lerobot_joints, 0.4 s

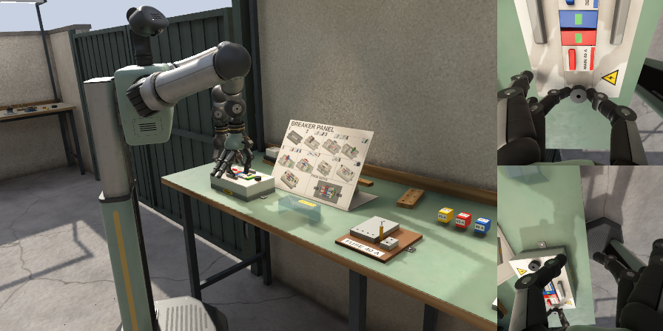R joints 114 42 -115 140 -71 5 -24, 357 -181 152, 0 0 -100, -88 -48 1, 41, tips 0 -31 145, 23 102 129, 0 28 147, -23 99 133. L joints 112 21 -126 138 -56 -6 -134, 327 110 90, 1 0 -100, -89 -46 -1, 21, tips 0 18 145, 23 -77 145, 0 -21 146, -23 -78 145. Torso joints 796. Base. Camera 215 -1577 603, 12 95 -29, 99 -14 -6
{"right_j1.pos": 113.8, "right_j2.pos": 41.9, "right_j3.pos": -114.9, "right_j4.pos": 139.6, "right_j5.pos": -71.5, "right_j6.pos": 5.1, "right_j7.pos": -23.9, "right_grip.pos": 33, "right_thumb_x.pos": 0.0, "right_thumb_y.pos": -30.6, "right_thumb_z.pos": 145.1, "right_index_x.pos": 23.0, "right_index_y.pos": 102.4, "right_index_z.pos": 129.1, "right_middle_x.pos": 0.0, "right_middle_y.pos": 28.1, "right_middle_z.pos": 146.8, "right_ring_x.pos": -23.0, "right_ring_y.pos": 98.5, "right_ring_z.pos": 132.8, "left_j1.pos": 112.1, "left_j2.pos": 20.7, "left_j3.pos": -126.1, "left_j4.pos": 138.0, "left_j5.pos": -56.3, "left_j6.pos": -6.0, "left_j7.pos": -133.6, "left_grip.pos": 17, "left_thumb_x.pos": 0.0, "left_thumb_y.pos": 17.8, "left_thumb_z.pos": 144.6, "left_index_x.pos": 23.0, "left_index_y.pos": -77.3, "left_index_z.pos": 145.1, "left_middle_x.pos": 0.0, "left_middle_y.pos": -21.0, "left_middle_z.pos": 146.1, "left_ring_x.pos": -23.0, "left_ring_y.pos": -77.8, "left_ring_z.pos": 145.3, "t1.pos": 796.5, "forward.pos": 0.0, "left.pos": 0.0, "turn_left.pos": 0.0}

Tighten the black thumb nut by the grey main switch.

{"right_j1.pos": 113.8, "right_j2.pos": 41.8, "right_j3.pos": -114.9, "right_j4.pos": 139.5, "right_j5.pos": -71.5, "right_j6.pos": 5.2, "right_j7.pos": -23.9, "right_grip.pos": 33, "right_thumb_x.pos": 0.0, "right_thumb_y.pos": -31.5, "right_thumb_z.pos": 145.1, "right_index_x.pos": 23.0, "right_index_y.pos": 102.2, "right_index_z.pos": 129.3, "right_middle_x.pos": 0.0, "right_middle_y.pos": 28.2, "right_middle_z.pos": 146.7, "right_ring_x.pos": -23.0, "right_ring_y.pos": 102.6, "right_ring_z.pos": 128.8, "left_j1.pos": 112.5, "left_j2.pos": 20.6, "left_j3.pos": -126.6, "left_j4.pos": 138.3, "left_j5.pos": -56.1, "left_j6.pos": -6.0, "left_j7.pos": -154.7, "left_grip.pos": 5, "left_thumb_x.pos": 0.0, "left_thumb_y.pos": 5.5, "left_thumb_z.pos": 139.7, "left_index_x.pos": 23.0, "left_index_y.pos": -77.1, "left_index_z.pos": 145.2, "left_middle_x.pos": 0.0, "left_middle_y.pos": -3.7, "left_middle_z.pos": 140.1, "left_ring_x.pos": -23.0, "left_ring_y.pos": -77.6, "left_ring_z.pos": 145.4, "t1.pos": 796.6, "forward.pos": 0.2, "left.pos": -0.1, "turn_left.pos": 0.0}
